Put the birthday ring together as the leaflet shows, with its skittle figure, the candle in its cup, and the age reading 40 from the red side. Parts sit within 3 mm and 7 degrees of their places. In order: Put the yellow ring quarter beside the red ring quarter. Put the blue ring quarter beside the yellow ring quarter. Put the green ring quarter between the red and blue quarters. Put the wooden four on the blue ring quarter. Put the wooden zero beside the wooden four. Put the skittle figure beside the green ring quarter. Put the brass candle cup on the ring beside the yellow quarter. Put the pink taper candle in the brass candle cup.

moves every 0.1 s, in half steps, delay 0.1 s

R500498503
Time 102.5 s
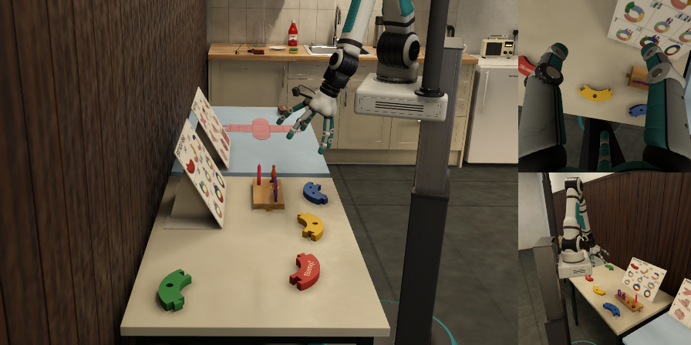C520 R540638707458591503556523580158t500410647i585472647m553573647r447573647l415472647e601494744

Ri502499499l498499499
Ri510497495l490497495
R502500501i519494490l481494489
Ri518494489l482494489
Ri517495487l484495489
Rl489496491
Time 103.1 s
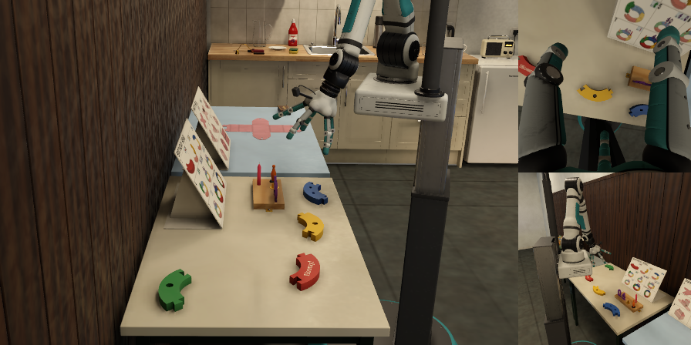C520 R540638707458591503556523580158t500410647i604466637m553573647r447573647l396466636e601494744

Ri509497492l493498494
hold
Ri504498496
R497496508497508500500t500504500m498497500r502497500
R492494514493522500500t500507500m496494500r504494500
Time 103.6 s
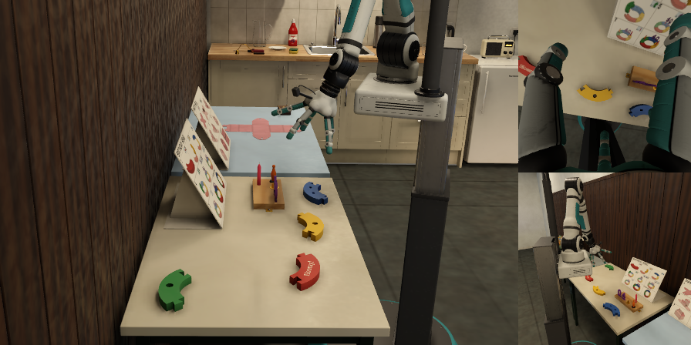C520 R540638707458591503556523579158t500410647i612463630m553573647r447573647l388464629e601494744

R487492525486544500500t500510500i501500499m494492500r506492500
R480490535481564499500t500510500m494492500r506492500
R477488543477580498500t500508500m494492500r506492500
R478486546476588500500t500506500m494492500r506492500
R481486545474592502500t500505500m494491500r506491500
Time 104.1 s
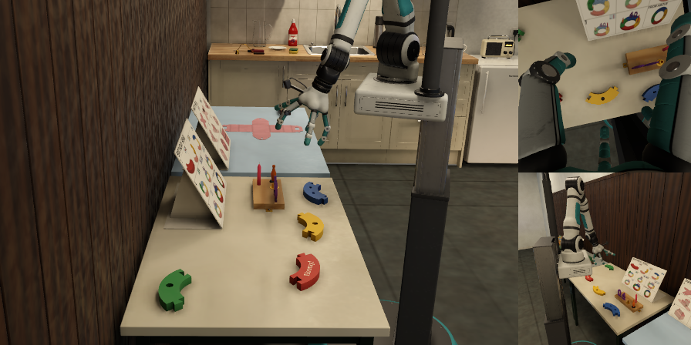C520 R535636716462592510588532535133t500425647i613463629m544560647r456560647l388464629e600493746

R483486539474594502500t500506500m494491500r506491500
R486488534476594500500t500507500m494491500r506491500
R488490528477594498500t500508500m493491500r507491500
R489492526477594498500t500508500m494492500r506492500
R489492526478594497500t500508500m497497500r503497500
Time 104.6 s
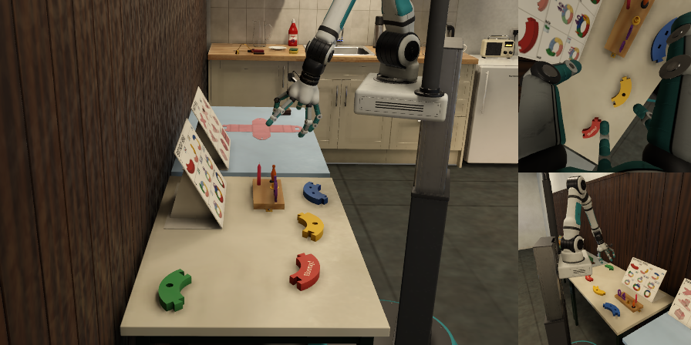C520 R531633725474595517580531448104t500435647i613463629m534547647r466547647l388464629e599493750

R488492528478594497500t500508500m498497500r502497500
R488492531480596498500t500508500
R488494535481596496500t500506499i498501502m494492498r506492498l502500502
R485494539481594496500t500501500i500500501m499499500r501499500l499500500
R484498540482590495500t500504500m499499500r501499500
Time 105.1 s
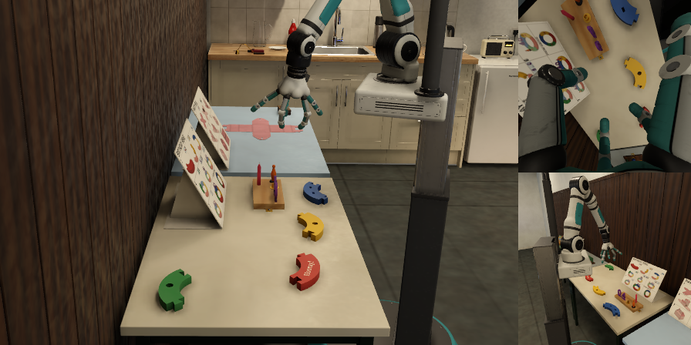C520 R528632733491599512508513401085t500447647i612464630m529540646r471540646l388463630e596493752

R484502540482586495500t500500501m502503500r498503500
R486510537485576497500t500500499m502502500
R488518531488560496500t500499500i501500499
R492524521492540497500r499501500
R498526513496522499500
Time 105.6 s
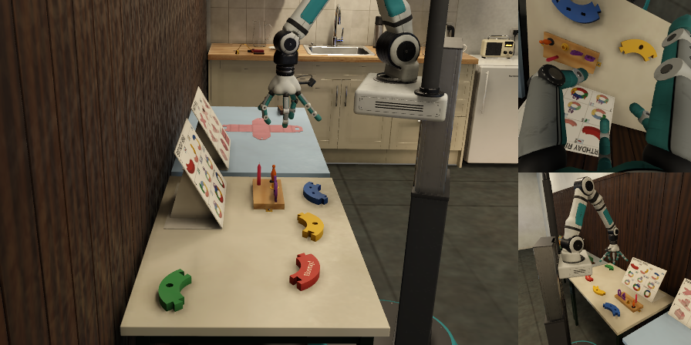C520 R524635741500600501443501418089t500447647i612464630m531542646r469542646l388464630e590495756

R501518506499508502500i502499498l498499498
hold
R504500501500500500500
Ri500500499l500500499
hold
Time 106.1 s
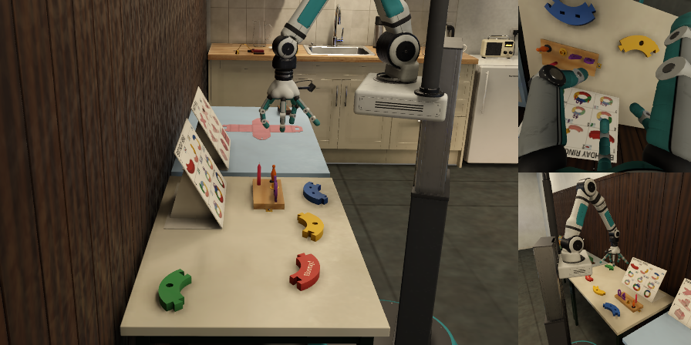C520 R524639742500600500437500422089t500447647i613463629m531543647r469543646l387463629e586496756

Ri501500499
Ri502499498
R503496502l500500501
Ri503499497
Rl500500501
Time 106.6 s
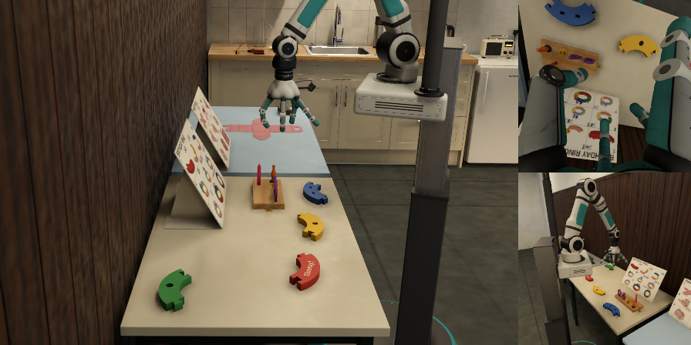C520 R524638742500600500437500422089t500447647i611464631m531543647r469543646l387463629e586496756

hold
hold
B500501501
B500505505
Rl498499498 B500512513
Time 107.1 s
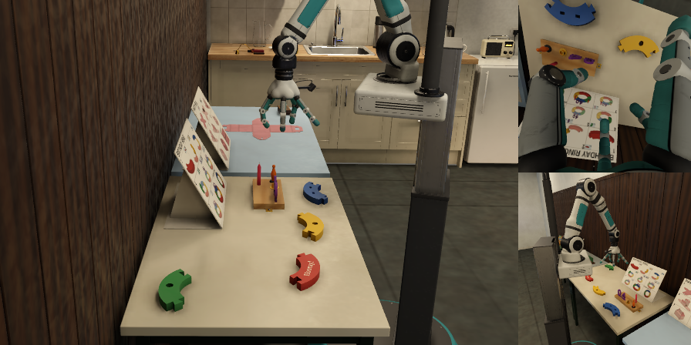C520 R524638742500600500438500422089t500447647i611464631m531543647r469543646l389464631e586496756

B501521523
B501529533
B500537541
B499543548
B499549554
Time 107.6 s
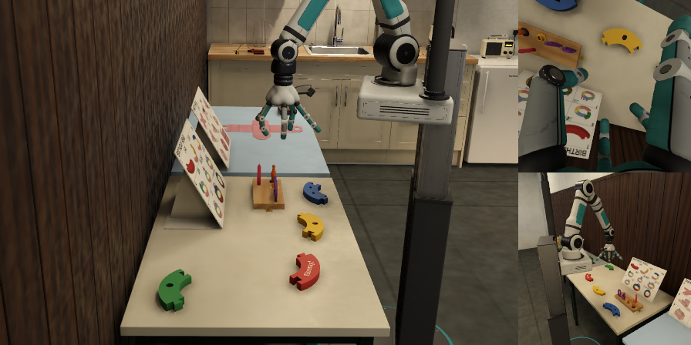C520 R522638716500600500447500415089t500447647i611464631m531543647r469543646l387463629e583496740

B499554560
B499558564
R502498501 B499560567
B499561568
B499561568
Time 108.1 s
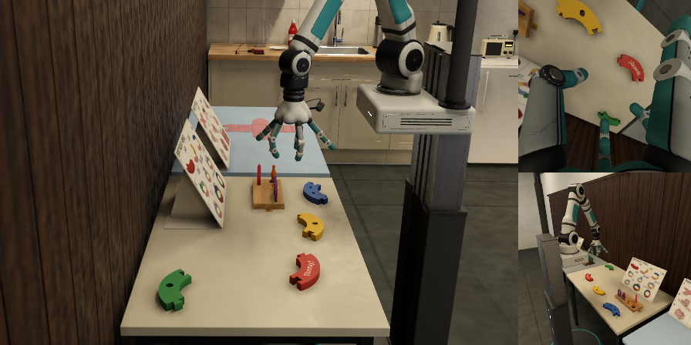C520 R529638662500600500468500405089t500447647i611464631m531543647r469543646l387463629e582496701

B499560567
B498558565
B499554561
B499550555
B500544549
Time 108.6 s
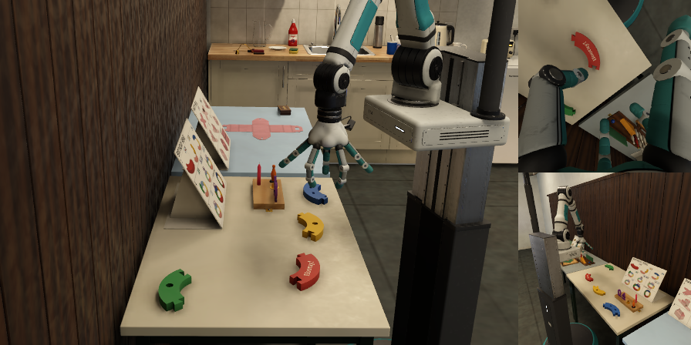C520 R548638610500600500491500400089t500447647i611464631m531543647r469543646l387463629e591496660

B500537542
B500530534
B500523525
B500514516
B500506507
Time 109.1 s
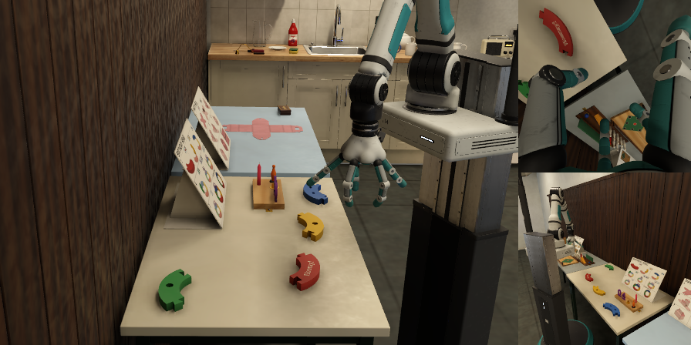C520 R563638584500600500504500400089t500447647i611464631m531543647r469543646l387463629e601496637

hold
hold
hold
hold
hold
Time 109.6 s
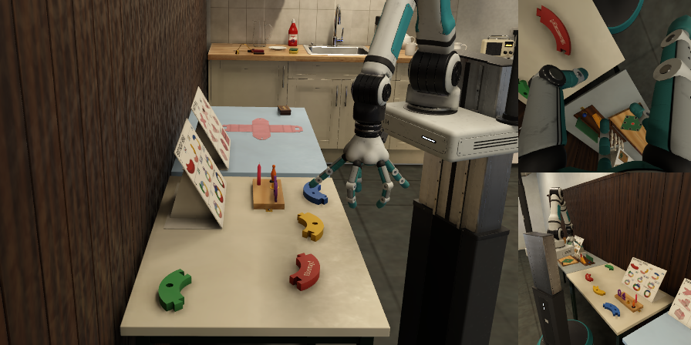C520 R564638584500600500505500400089t500447647i611464631m531543647r469543646l387463629e602496635

R500504503
R499514504e500516500
R499526504e502530501
R502536504e502540501
R502546501e498544496
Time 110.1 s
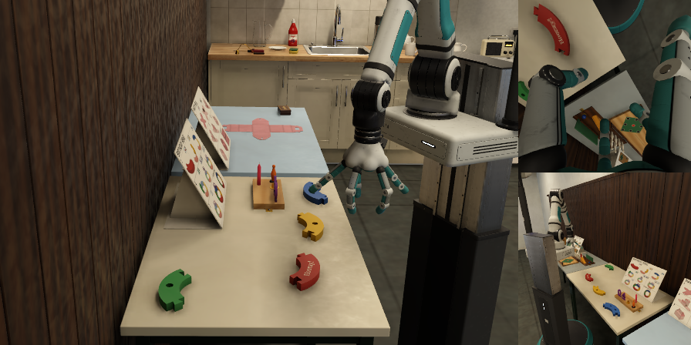C520 R564643584500600500505500400089t500447647i611464631m531543647r469543646l387463629e601499635

R500552503e496548492
R500546503e498546496
R502544504e500544497
R502540504e500542500
R500538503e500542500
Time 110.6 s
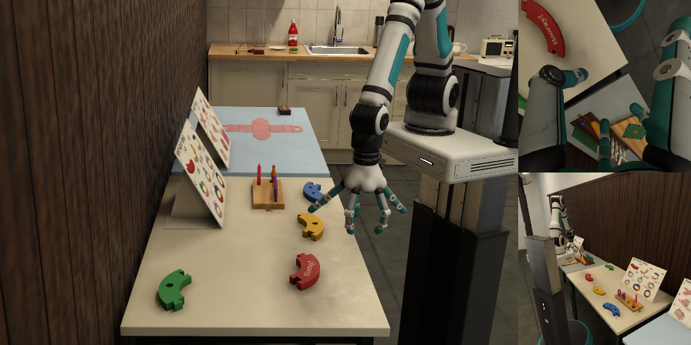C520 R564656583500600500505500400089t500447647i611464631m531543647r469543646l387463629e601511634

R500540503e500542500
R500542503e500544497
R500540503e500542500
R500538503e502542501
R500538503e502542501
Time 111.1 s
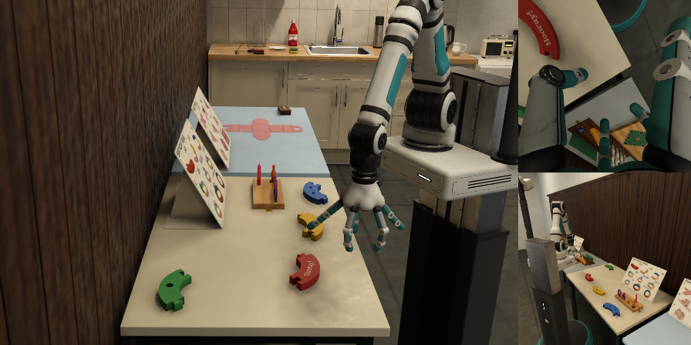C520 R564667583500600500505500400089t500447647i611464631m531543647r469543646l387463629e601522634

R500542503e500542500
R500542503e500544497
R500540503e500542500
R500538503e502542501
R500540503e502542501
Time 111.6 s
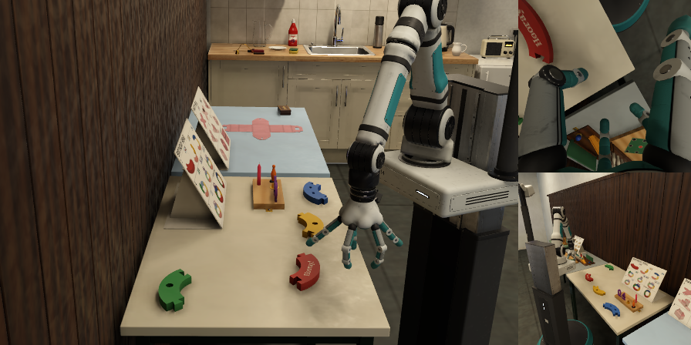C520 R564678584500600500505500400089t500447647i611464631m531543647r469543646l387463629e601534634

R502536501e503542502
R502526501e507536507
R500512503e505522506
hold
hold
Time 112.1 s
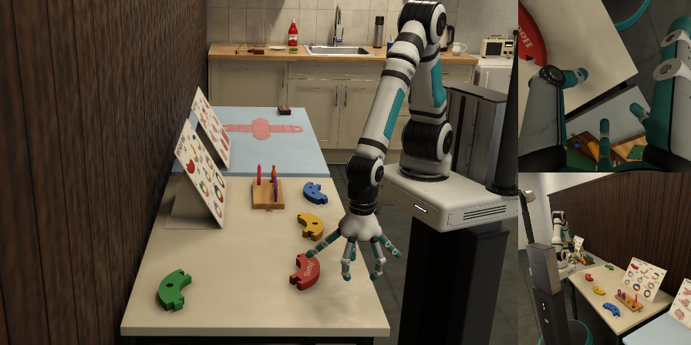C520 R564685584500600500505500400089t500447647i611464631m531543647r469543646l387463629e602543635

hold
hold
hold
R496504524504506498500
R490510549506512495500
R480514581510522490500
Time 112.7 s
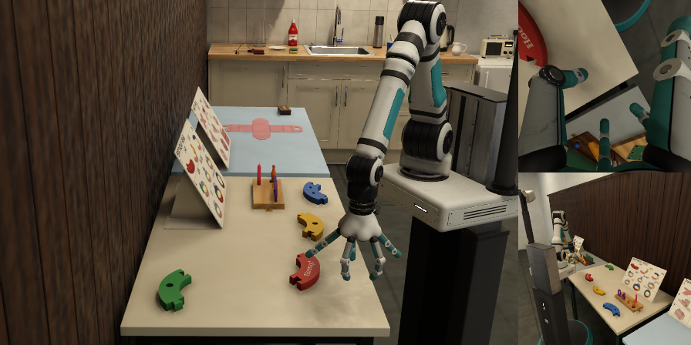C520 R564686585501600501503501400089t500447647i611464631m531543647r469543646l387463629e601543635

R474516607514532488500
R471518626514540488500
R472518634512544486500
R474516638508548489500
R476516639507550490500
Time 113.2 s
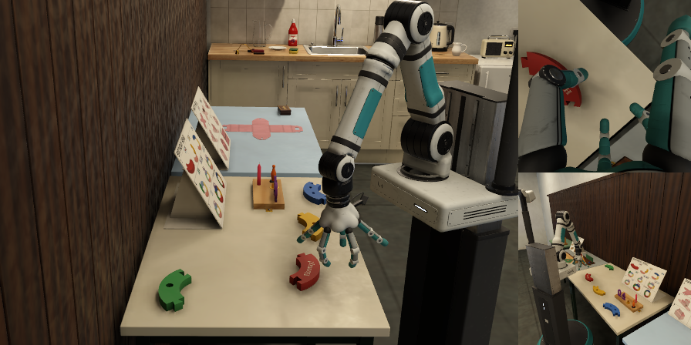C520 R557690613514599508474512404089t500447647i611464631m531543647r469543646l387463629e594544642

R479514642505554493500
R482512641504556498500
R485510641502556501500
R489508641502556504500
R491506642503556510500
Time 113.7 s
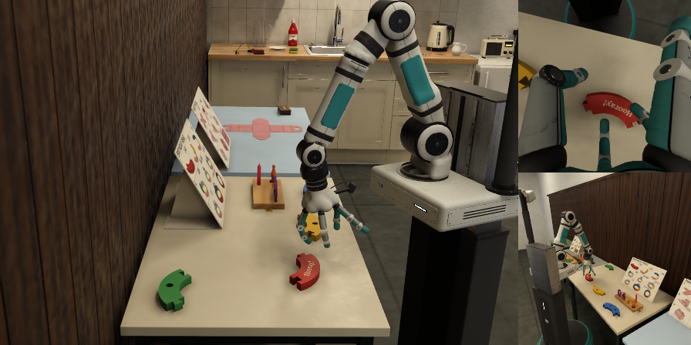C520 R552694649522597501432516428089t500447647i611464631m531543647r469543646l387463629e587544657

R494504642504556512500
R495504643505554513500
R496502641509550516500
R500504636511546515500
R502510626511540515500
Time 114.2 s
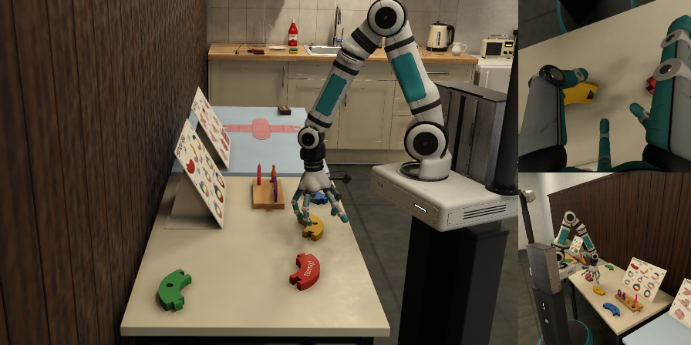C520 R551695687510599493405508470089t500447647i611464631m531543647r469543646l387463629e589544674

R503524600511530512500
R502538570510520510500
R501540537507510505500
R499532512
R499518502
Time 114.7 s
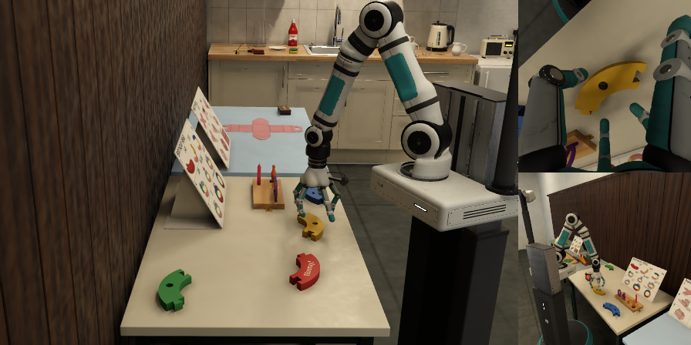C520 R551702710500600499400500495089t500447647i611464631m531543647r469543646l387463629e586547686

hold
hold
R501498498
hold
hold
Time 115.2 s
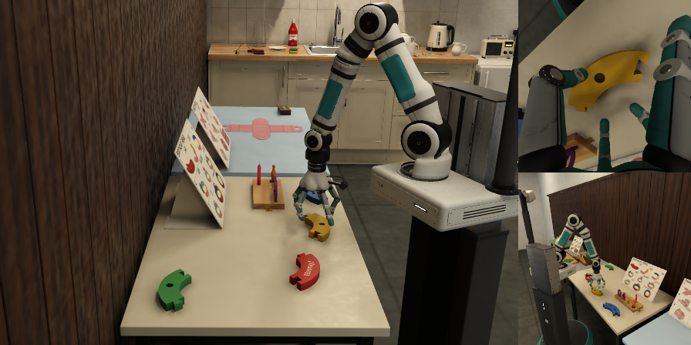C520 R551705710500600499400500495089t500447647i611464631m531543647r469543646l387463629e585549688

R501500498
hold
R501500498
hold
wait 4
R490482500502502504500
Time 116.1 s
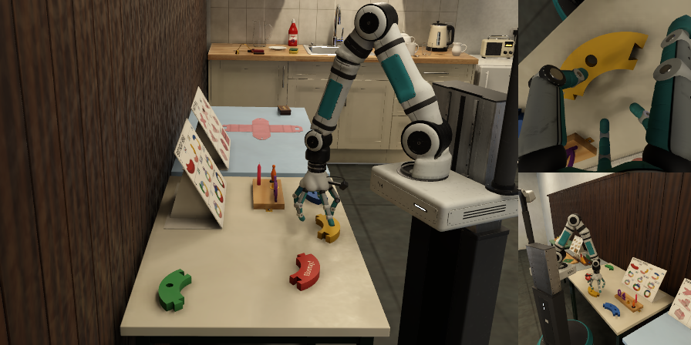C520 R551705710500600500400500495089t500447647i611464631m531543647r469543646l387463629e584549687

R478464504504506508500
R467444506508510513500
R460432509510514517500
R459434510502514504500
R464446509491512489500
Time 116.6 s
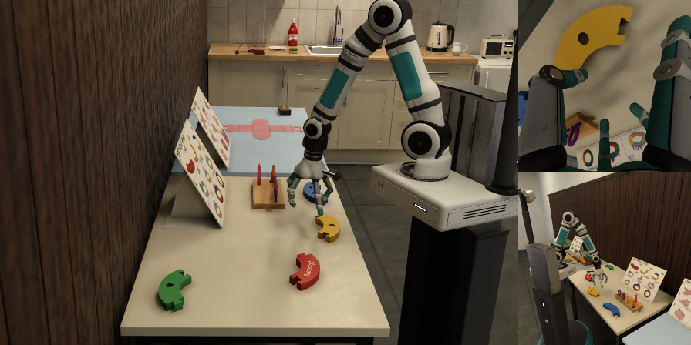C520 R543692711491599506400491503089t500447647i611464631m531543647r469543646l387463629e592544681

R473462511490508486500
R484476506494504491500
R493488503
R500496500500500497500
hold
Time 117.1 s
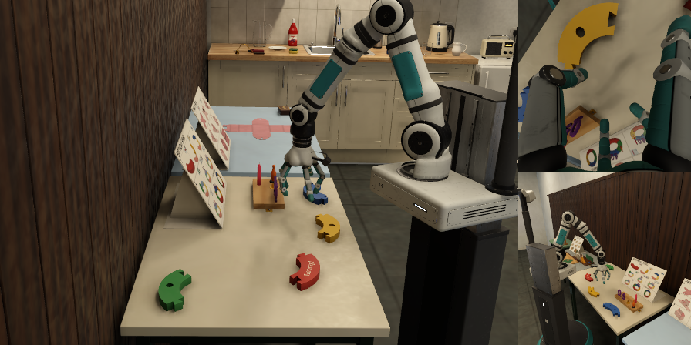C520 R538685713500600500400500508089t500447647i611464631m531543647r469543646l387463629e593543680

R500498500
B499500500
B491502499
B477506496
R507498500499500502500 B465510494
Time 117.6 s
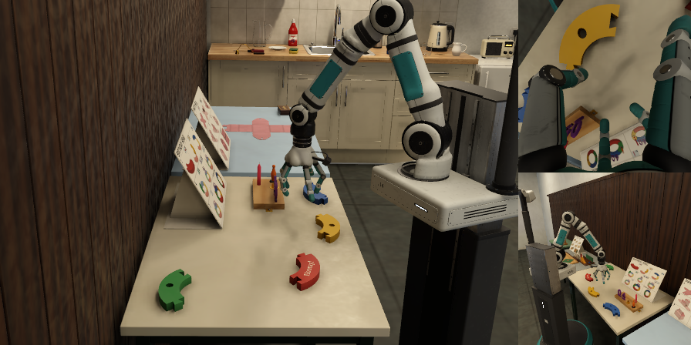C520 R540685713501600501400501508089t500447647i611464631m531543647r469543646l387463629e594543680

B462511494
B471508496
B486504498
hold
hold
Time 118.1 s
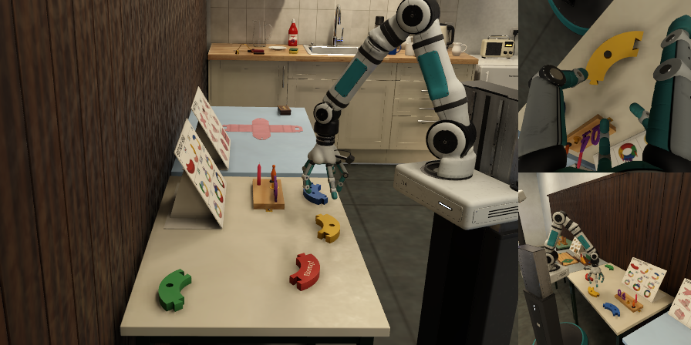C520 R557685717499600500400499510089t500447647i611464631m531543647r469543646l387463629e610543683

hold
hold
hold
R502498501
hold
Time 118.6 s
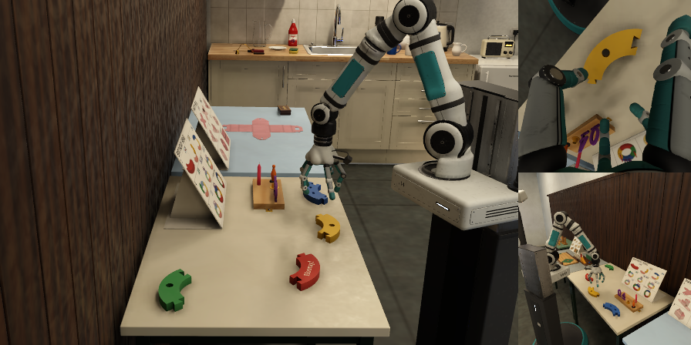C520 R555685717500600500400500510089t500447647i611464631m531543647r469543646l387463629e609543683

hold
hold
R509510487504500508500
R518526474508498513500
R533542460504496508500
R539554454498494496500
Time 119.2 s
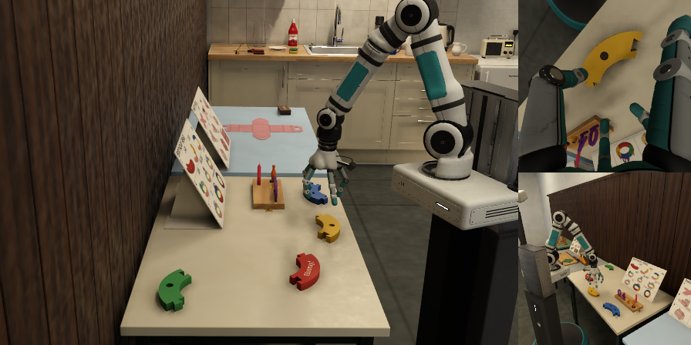C520 R558689713494600503401494509089t500447647i611464631m531543647r469543646l387463629e611543682

R534560465494494491500
R524558480494496491500
R513544492
R504528498
R503512500
